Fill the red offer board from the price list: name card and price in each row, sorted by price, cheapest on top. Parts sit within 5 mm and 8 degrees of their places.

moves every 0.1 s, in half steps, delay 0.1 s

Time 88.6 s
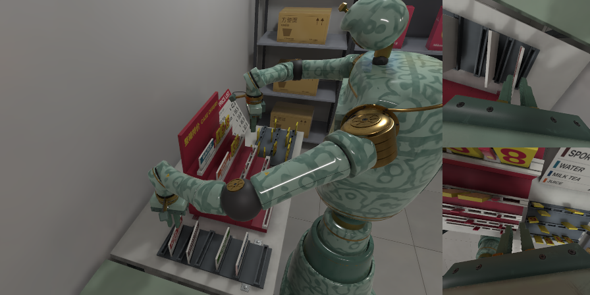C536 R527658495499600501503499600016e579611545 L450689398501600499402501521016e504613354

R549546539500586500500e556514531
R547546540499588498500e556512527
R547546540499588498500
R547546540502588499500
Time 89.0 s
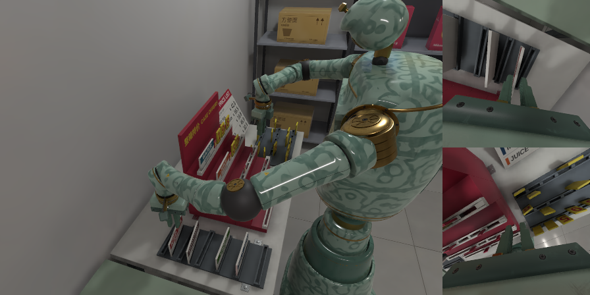C536 R537668504499600500563500577016e592614552 L450688398501600499402501521016e504613354

R547546540502586499500
R547546540500586500500
R547546540500588500500
R546544538500584500500
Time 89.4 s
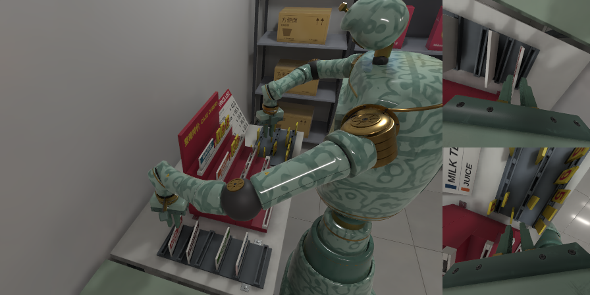C536 R547678513500600501597500523016e605616556 L450689398501600499402501521016e504613354

R543542535500578500500
R535534528500564500500
R522522519500542500500
R510510508500522500500
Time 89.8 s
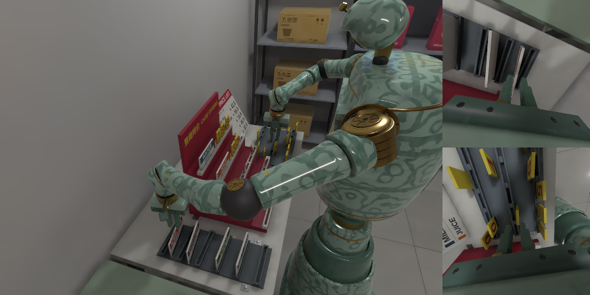C536 R556687520499600501594501466016e616617558 L450688398501600499402501521016e504613354

hold
hold
R502498499
hold
R500506500
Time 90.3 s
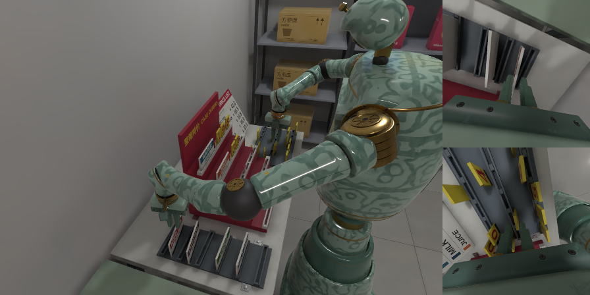C536 R558689521499600501590501457016e617617558 L450688398501600499402501521016e504613354

R500522500500504500500
R500532500
R502534499500502500500
R502530499
